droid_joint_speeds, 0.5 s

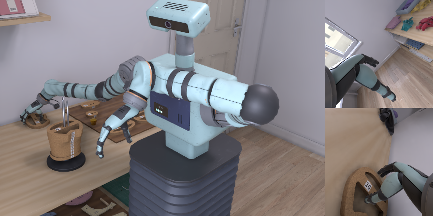R joints -10 49 50 52 82 -60 -47, 196 -806 782, -6 -27 -96, 97 -25 1, 68, tips 13 -1 104, 18 80 106, 3 80 105. L joints 116 69 -79 126 113 -99 115, 431 118 1155, 0 0 -100, -100 0 0, 81, tips 13 10 103, 18 -89 104, 3 -90 105. Torso joints 257. Base. Camera 969 772 1668, -67 -61 -42, -70 71 6

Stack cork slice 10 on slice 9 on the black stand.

[0.03, -0.01, -0.01, -0.06, 0.00, 0.03, -0.06, 0.33, 0.000, 0.014, 0.000, 0.000, -0.010, 0.000, 0.000, -0.011, 0.000, 0.00, 0.00, 0.00, 0.00, 0.00, 0.00, 0.00, 0.00, 0.000, 0.000, 0.000, 0.000, 0.000, 0.000, 0.000, 0.000, 0.000, 0.000, 0.000, 0.000, 0.000]
